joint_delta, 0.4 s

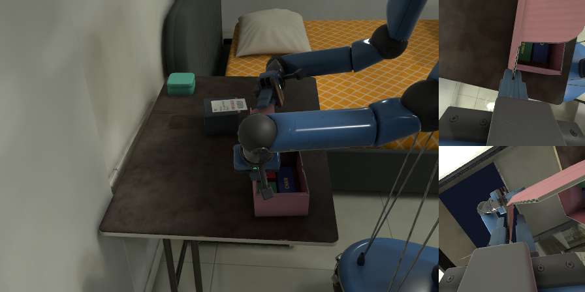R joints 23 5 73 86 -88 4, 515 -156 211, 41 91 -7, -28 5 -96, 17. L joints -4 29 61 33 -94 -94, 584 59 168, -10 -53 -84, -99 17 1, 2. Torso joints 773. Camera 763 884 828, -10 -82 -57, -99 15 -4

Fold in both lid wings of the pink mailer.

R500500499502500497517 L500500499501499500498
